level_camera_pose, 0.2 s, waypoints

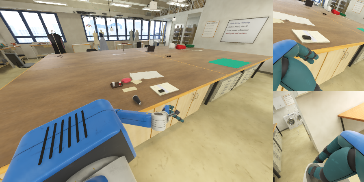R 595 157 100, 20 48 85, 97 0 -23, 0, tips 17 41 124, 17 55 125, 6 45 63. L 261 440 424, 85 50 14, 16 0 -99, 96, tips 15 12 123, 21 -106 124, 4 -106 125. Base. Head 55 32. Camera 1409, 0 53 85, 100 0 0
R649539275520548585597500477000t500500500i500500500m500500500 L565610356585550514516500401096t500500500i500500500m500500500 B500500500 E500500

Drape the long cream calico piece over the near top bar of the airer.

Rt500512495i502485494
